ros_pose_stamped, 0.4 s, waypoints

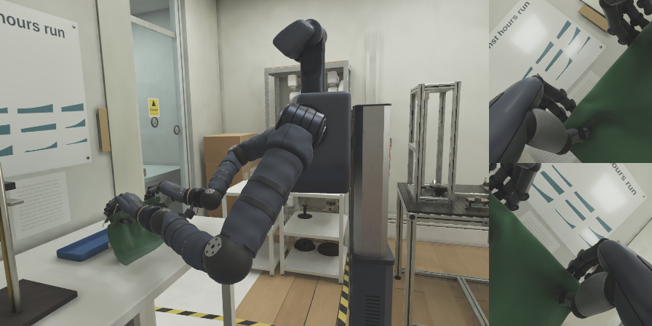R 611 5 136, 85 -15 -50, 53 19 83, 20, tips 18 31 125, 19 67 125, 5 64 126, -13 60 122, -28 60 109. L 638 161 135, 85 -14 -51, -43 36 -83, 18, tips 23 -27 126, 23 -62 127, 1 -57 127, -12 -50 122, -28 -51 109. Base. Camera 1 976 421, 26 -95 -14, -97 -26 -4
right_pose: {position: {x: 0.6112, y: 0.0048, z: 0.1359}, orientation: {x: 0.579, y: 0.646, z: 0.264, w: 0.422}}
right_gripper: {position: 0.0204}
right_thumb: {thumb_x: 0.0182, thumb_y: 0.0306, thumb_z: 0.1246}
right_index: {index_x: 0.0193, index_y: 0.0674, index_z: 0.1254}
right_middle: {middle_x: 0.0046, middle_y: 0.0645, middle_z: 0.1264}
right_ring: {ring_x: -0.0127, ring_y: 0.0600, ring_z: 0.1224}
right_little: {little_x: -0.0280, little_y: 0.0601, little_z: 0.1094}
left_pose: {position: {x: 0.6378, y: 0.1606, z: 0.1354}, orientation: {x: -0.460, y: 0.735, z: -0.331, w: 0.371}}
left_gripper: {position: 0.0179}
left_thumb: {thumb_x: 0.0233, thumb_y: -0.0266, thumb_z: 0.1257}
left_index: {index_x: 0.0227, index_y: -0.0623, index_z: 0.1268}
left_middle: {middle_x: 0.0014, middle_y: -0.0567, middle_z: 0.1267}
left_ring: {ring_x: -0.0123, ring_y: -0.0500, ring_z: 0.1217}
left_little: {little_x: -0.0279, little_y: -0.0513, little_z: 0.1093}
base: {forward: 0.0000, left: 0.0000, turn_left: 0.000}

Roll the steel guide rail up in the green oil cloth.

right_pose: {position: {x: 0.6557, y: -0.0022, z: 0.1889}, orientation: {x: 0.579, y: 0.645, z: 0.266, w: 0.422}}
right_gripper: {position: 0.0055}
right_thumb: {thumb_x: 0.0210, thumb_y: 0.0723, thumb_z: 0.1033}
right_index: {index_x: 0.0198, index_y: 0.0437, index_z: 0.1172}
right_middle: {middle_x: 0.0048, middle_y: 0.0504, middle_z: 0.1204}
right_ring: {ring_x: -0.0125, ring_y: 0.0581, ring_z: 0.1218}
left_pose: {position: {x: 0.6820, y: 0.1509, z: 0.1890}, orientation: {x: -0.459, y: 0.733, z: -0.334, w: 0.374}}
left_gripper: {position: 0.0027}
left_thumb: {thumb_x: 0.0214, thumb_y: -0.0776, thumb_z: 0.1009}
left_index: {index_x: 0.0197, index_y: -0.0333, index_z: 0.1148}
left_middle: {middle_x: 0.0050, middle_y: -0.0418, middle_z: 0.1196}
left_ring: {ring_x: -0.0125, ring_y: -0.0495, ring_z: 0.1213}
left_little: {little_x: -0.0279, little_y: -0.0508, little_z: 0.1093}
